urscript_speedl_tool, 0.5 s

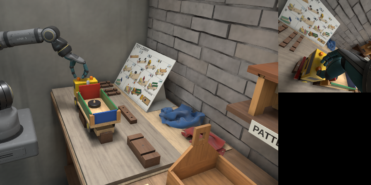R -258 382 1010, 0 100 0, 100 0 7, 24, tips 13 21 105, 20 57 105, 5 58 105. Camera 576, 2 41 91, 100 -6 0

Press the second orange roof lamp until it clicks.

speedl(in_tool([0.001, 0.023, -0.007, 0.00, 0.00, 0.00]), a=5)
rq_move(179)
set_thumb([0.000, 0.000, 0.000])
set_index([0.000, 0.000, 0.000])
set_middle([0.000, 0.000, 0.000])
